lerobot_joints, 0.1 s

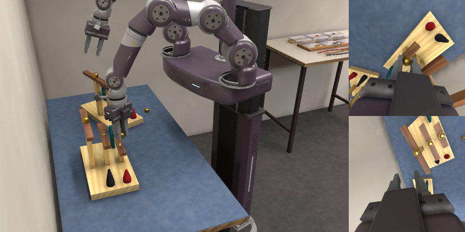R joints 35 -4 25 118 0 21 75, 353 -398 363, 28 -20 -94, -89 31 -33, 40. L joints -30 41 28 83 -1 29 135, 429 -22 160, -1 1 -100, 97 26 0, 24. Torso joints 816. Base. Camera 906 1009 845, -50 -72 -48, -82 58 -1
{"right_j1.pos": 35.4, "right_j2.pos": -4.1, "right_j3.pos": 24.5, "right_j4.pos": 118.2, "right_j5.pos": -0.3, "right_j6.pos": 21.3, "right_j7.pos": 75.3, "right_grip.pos": 43, "left_j1.pos": -29.8, "left_j2.pos": 40.8, "left_j3.pos": 27.9, "left_j4.pos": 82.5, "left_j5.pos": -0.6, "left_j6.pos": 29.2, "left_j7.pos": 135.5, "left_grip.pos": 26, "t1.pos": 815.9, "forward.pos": 0.0, "left.pos": 0.0, "turn_left.pos": 0.0}

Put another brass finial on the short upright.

{"right_j1.pos": 35.4, "right_j2.pos": -4.1, "right_j3.pos": 24.5, "right_j4.pos": 118.2, "right_j5.pos": -0.3, "right_j6.pos": 21.3, "right_j7.pos": 75.2, "right_grip.pos": 43, "left_j1.pos": -30.1, "left_j2.pos": 42.8, "left_j3.pos": 28.5, "left_j4.pos": 81.5, "left_j5.pos": -0.4, "left_j6.pos": 27.4, "left_j7.pos": 135.0, "left_grip.pos": 15, "t1.pos": 815.9, "forward.pos": 0.0, "left.pos": 0.0, "turn_left.pos": 0.0}
